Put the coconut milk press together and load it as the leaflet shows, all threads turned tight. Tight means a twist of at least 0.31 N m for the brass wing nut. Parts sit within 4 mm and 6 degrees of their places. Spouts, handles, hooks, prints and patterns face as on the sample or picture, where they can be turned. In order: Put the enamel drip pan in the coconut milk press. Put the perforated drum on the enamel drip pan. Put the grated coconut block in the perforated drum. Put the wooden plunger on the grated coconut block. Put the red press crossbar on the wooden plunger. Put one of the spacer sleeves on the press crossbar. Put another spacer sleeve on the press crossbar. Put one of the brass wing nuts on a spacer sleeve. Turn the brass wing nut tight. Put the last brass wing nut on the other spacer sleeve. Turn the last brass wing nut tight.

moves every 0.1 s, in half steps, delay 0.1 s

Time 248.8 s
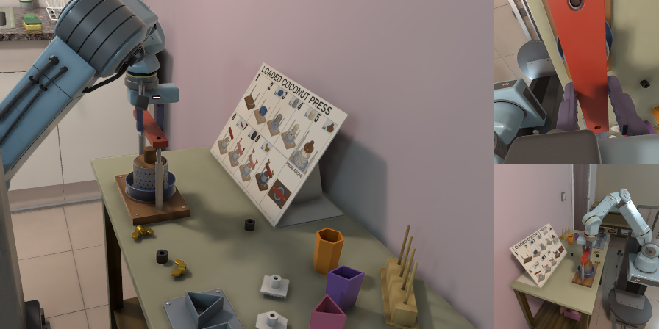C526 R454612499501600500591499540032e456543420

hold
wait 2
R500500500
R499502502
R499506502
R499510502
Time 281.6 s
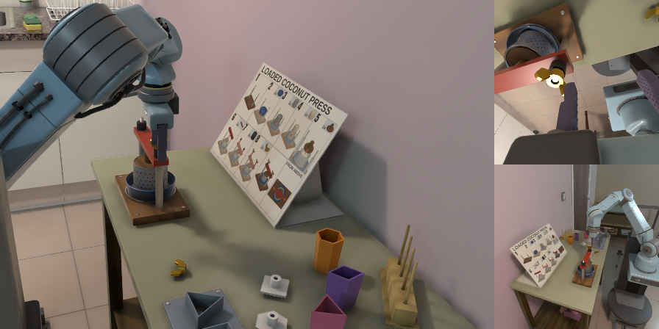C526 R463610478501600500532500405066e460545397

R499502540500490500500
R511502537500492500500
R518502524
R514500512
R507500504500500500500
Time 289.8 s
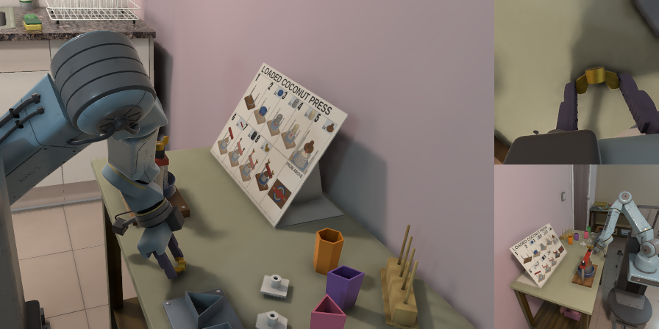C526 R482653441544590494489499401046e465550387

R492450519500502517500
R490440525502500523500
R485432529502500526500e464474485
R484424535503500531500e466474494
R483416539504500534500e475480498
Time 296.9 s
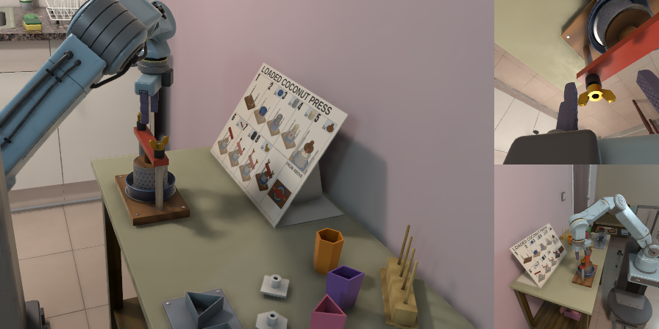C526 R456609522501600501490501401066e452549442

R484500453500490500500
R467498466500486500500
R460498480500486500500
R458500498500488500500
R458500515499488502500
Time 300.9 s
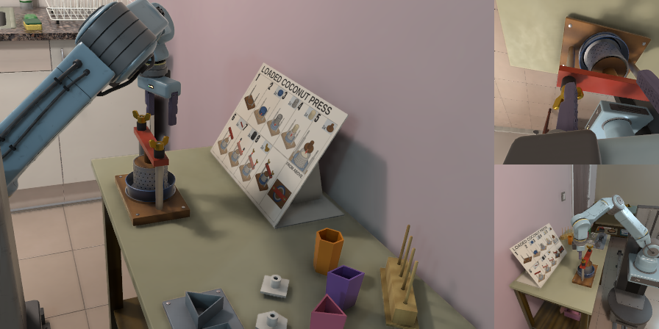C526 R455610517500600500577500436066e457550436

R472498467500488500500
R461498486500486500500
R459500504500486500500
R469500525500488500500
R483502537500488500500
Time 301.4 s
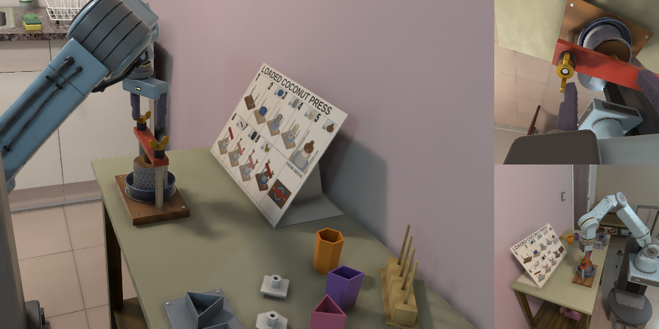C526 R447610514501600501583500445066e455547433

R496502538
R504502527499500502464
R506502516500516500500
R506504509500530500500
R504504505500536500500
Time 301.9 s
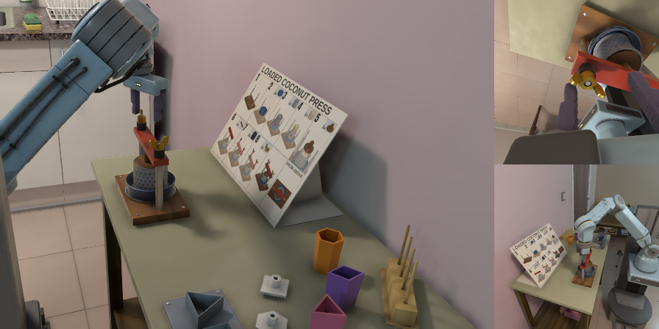C526 R447610521500600500579500439043e454550441

R507504504500536500500
R508502503500536500500
R508502503500538500500
R506502502501538498500
R504502501501538498500
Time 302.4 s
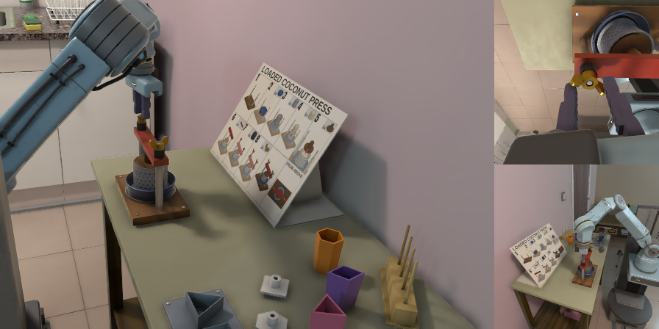C526 R447610522500600500557500418030e453550442

R506502499500540500500
R506502499500540500500
R506502499500540500500
R506502499500538500500
R504502498500526500500
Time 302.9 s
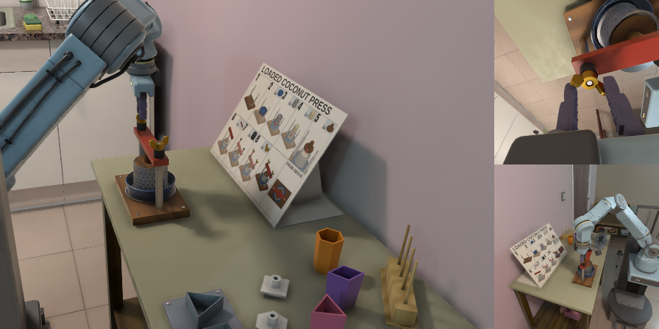C526 R449610522501600501528501404030e452548442

hold
hold
R501490503500502500534
R499472504500498500500
R493436503500498500500
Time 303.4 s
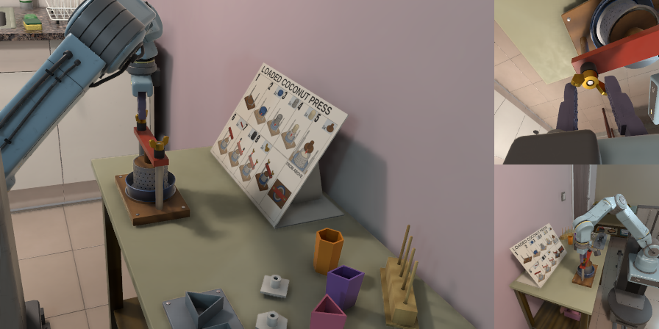C526 R449608523501600501524501403039e451548442

R488416497
R484408494
R484410494
R486430496
R491456496
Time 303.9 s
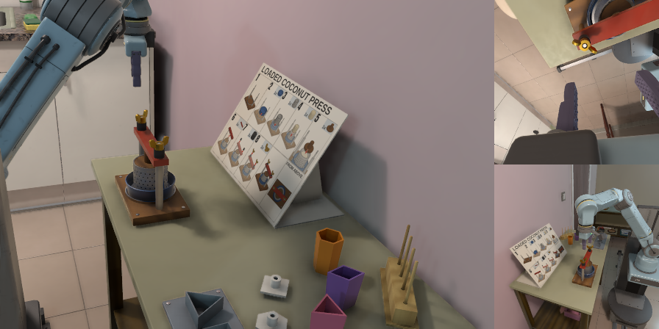C526 R445585522501600501525501403064e442541441

R497478498
hold
hold
hold
hold
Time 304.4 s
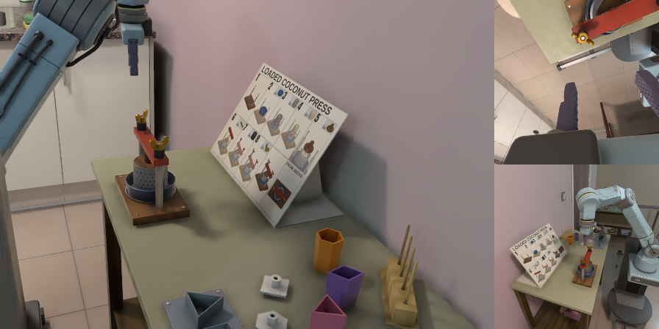C526 R444582521501600501525501403064e441540441

hold
hold
hold
hold
hold
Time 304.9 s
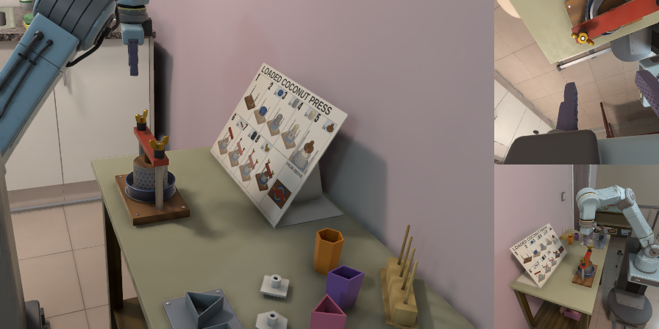C526 R444582521501600501525501403064e441540441

done
